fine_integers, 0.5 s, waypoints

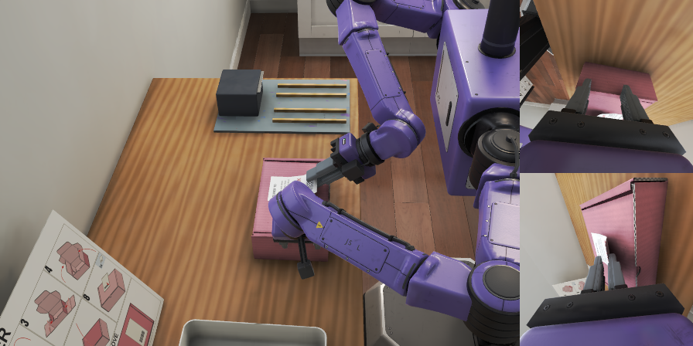R 397 120 110, 81 0 -59, -59 0 -81, 12. L 420 272 82, 0 -43 -90, 100 0 0, 54. Base. Camera 365 1026 980, 12 -72 -68, -99 -10 -7
39692,11981,11006,-16524,16585,-8393,1226,42017,27155,8190,19768,19720,-4462,5408,0,0,0

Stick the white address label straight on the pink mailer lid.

36832,12018,12137,-16559,16596,-8379,1226,42017,27131,7626,19856,19742,-4299,5436,0,1,1
